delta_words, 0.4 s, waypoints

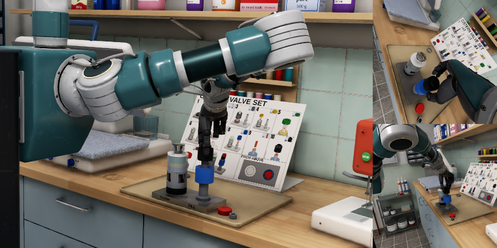R 65 299 1348, 1 100 1, -4 -1 100, 52, tips 15 13 124, 24 80 125, 6 80 125, -10 40 66, -21 39 60. Base. Camera 469, 1 17 99, 100 -4 0

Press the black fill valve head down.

R down 1 cw 2 close 10t500506500i500496500m500495500r500500499l500500500 B500500500
